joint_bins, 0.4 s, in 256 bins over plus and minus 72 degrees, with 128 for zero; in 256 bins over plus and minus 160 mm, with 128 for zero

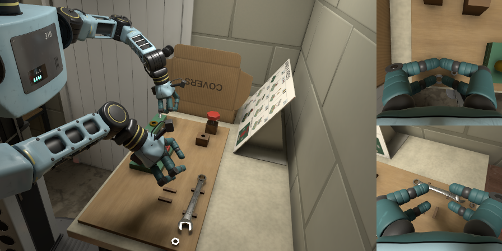R joints 69 58 -87 127 -155 63 -17, 531 -152 991, 76 14 -64, 18 -98 0, 30, tips 19 -23 109, 19 23 109, -19 23 109, -19 -23 109. L joints 63 71 -79 125 -122 69 -39, 452 254 924, 34 -4 -94, -12 -99 0, 0, tips 19 6 108, 19 -7 108, -19 -13 109, -19 12 109. Torso joints 740. Base. Camera 563 -669 1443, -4 85 -52, 99 9 7

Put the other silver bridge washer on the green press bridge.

128 128 128 128 128 128 128 67 128 128 128 128 128 128 128 128 128 128 128 128 145 103 132 129 139 150 139 0 128 128 128 128 128 128 128 128 128 128 128 128 127 128 128 128
